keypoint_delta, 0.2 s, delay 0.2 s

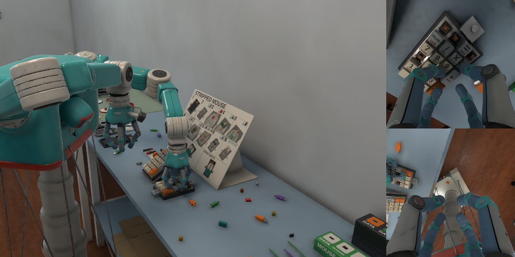R -204 440 980, 1 100 -1, -99 1 -12, 29, tips 0 -21 123, 22 0 123, 0 21 123, -21 0 123. L -51 656 1135, 1 100 -1, 87 0 50, 43, tips 0 28 123, 20 0 123, 0 -29 123, -21 0 123. Base. Camera 702, 0 37 93, 100 -1 0

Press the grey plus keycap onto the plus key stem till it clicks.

R500500500t500500500i500500500m500501500r500500500 L500499500503501502496501498t500501500i508500500m500500501r492500500 B500500500
